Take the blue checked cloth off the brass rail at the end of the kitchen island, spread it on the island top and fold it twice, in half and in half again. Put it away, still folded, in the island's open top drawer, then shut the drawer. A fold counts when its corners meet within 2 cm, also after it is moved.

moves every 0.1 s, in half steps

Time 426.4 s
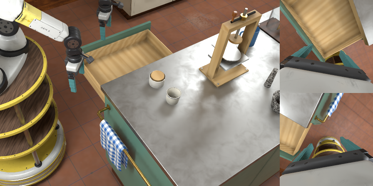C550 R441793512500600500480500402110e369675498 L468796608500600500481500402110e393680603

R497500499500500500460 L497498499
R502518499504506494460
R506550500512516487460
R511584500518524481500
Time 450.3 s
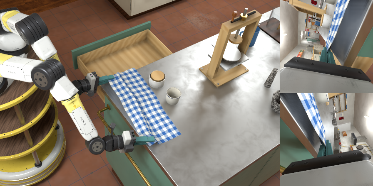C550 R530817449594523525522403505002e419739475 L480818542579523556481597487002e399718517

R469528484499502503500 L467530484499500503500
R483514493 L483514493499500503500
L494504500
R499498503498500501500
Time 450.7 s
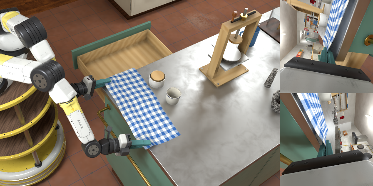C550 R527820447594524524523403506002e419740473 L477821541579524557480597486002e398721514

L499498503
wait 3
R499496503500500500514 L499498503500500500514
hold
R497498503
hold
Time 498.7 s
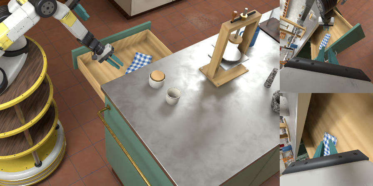C550 R489842591573568489432572487019e397723570 L437808651568553450440580503016e414708629

R461416533497510499500
R463422533497510499500
R467432527497510499500
R475448520
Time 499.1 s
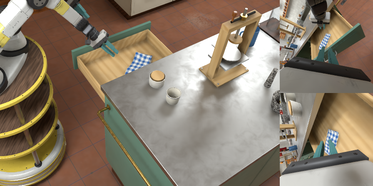C550 R481825598572567483431572491019e390713569 L437808651568553450440580503016e414708629

R485466512498504501500
R492486503
hold
R497498499
hold
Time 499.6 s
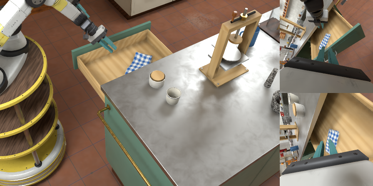C550 R479821600572567481431572491019e389711569 L437808651568553450440580503016e414708629

R495490493 L502504493500500500484
R492470477 L513524476
R487450458 L523550464
R481436437500502500500 L524578461
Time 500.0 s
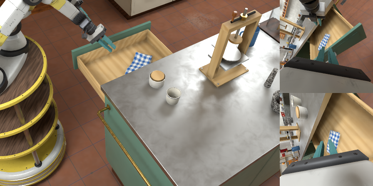C550 R478815596572567481431572491019e387705565 L440813647568553450440580503008e417711628

R481436413500504500500 L519594470e545576511
R488452390500510500500 L509602484e542590521
R495470374500514500500 L502606495e532594529
R498484371500516500500 L499606498e524596532
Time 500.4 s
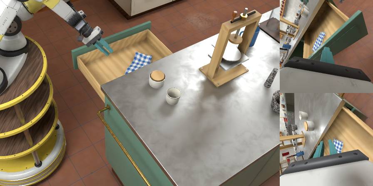C550 R475805573571567477431572496019e382693552 L443836643568553450440580502000e425729633

R499488368500516500500 L499598496e518590525
R498490367500516500500 L503582490e514574514
R499490368498516501500 L508560482
R499490368498516501500 L514534474
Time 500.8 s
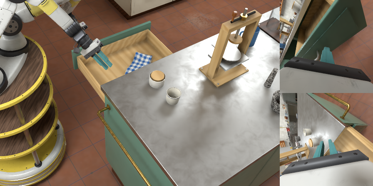C550 R476803545567567469430572504019e382687541 L444854641568553449440580503000e428746637

R499490368500516500500e504486458 L519516465
R499490368500516500500 L522504462
R499490368500516500500 L524500461
R499490368499518498500 L527500458
